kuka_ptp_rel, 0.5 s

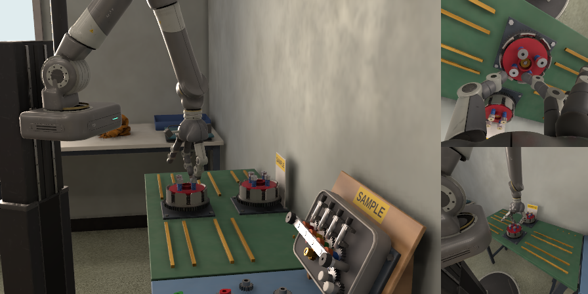R joints -12 31 19 132 -35 23 -89, 397 188 143, 0 0 -100, -74 67 0, 28, tips 0 -27 176, 30 125 157, 0 25 178, -30 122 160. Torso joints 930. Base. Camera 1012 -1365 594, -31 93 -22, 95 32 -1

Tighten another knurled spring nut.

PTP_REL {A1 6.37, A2 4.25, A3 6.80, A4 -0.34, A5 -15.96, A6 1.09, A7 -32.10}
GRIP(28.4)
